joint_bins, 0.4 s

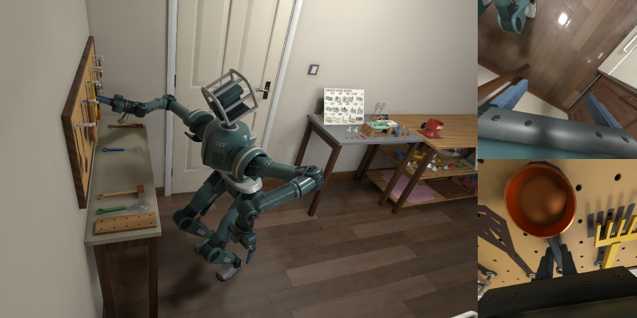R joints 93 92 -80 126 -8 -56 90, 495 -461 340, 88 -36 32, 37 93 0, 15. L joints 19 114 -27 114 109 -76 12, 317 471 57, 0 0 -100, 0 100 0, 110. Torso joints 239. Base. Camera 908 945 961, -61 -58 -54, -75 64 15

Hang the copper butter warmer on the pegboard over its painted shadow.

127 127 128 127 127 128 129 0 128 128 128 128 128 128 128 255 128 128 128 128
